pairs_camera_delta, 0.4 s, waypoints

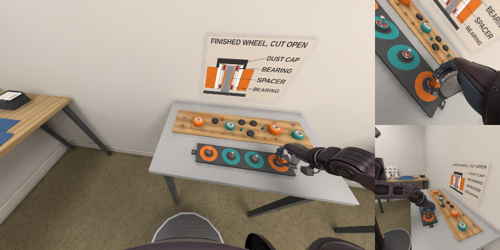R 376 137 493, 0 66 75, -8 -75 66, 22, tips 12 22 104, 21 56 105, 5 56 105, -8 35 50, -18 35 45. Base. Camera 1362, 0 -66 -75

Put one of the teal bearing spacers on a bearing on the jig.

position x=+0 y=-12 z=-11 grip=+2 thumb thumb_x=+0 thumb_y=-1 thumb_z=+0 index index_x=-1 index_y=+1 index_z=+0 middle middle_x=+1 middle_y=+2 middle_z=+1 ring ring_x=+0 ring_y=-1 ring_z=+5 little little_x=+0 little_y=-2 little_z=+4 | base forward=+0 left=+0 turn_left=+0.0
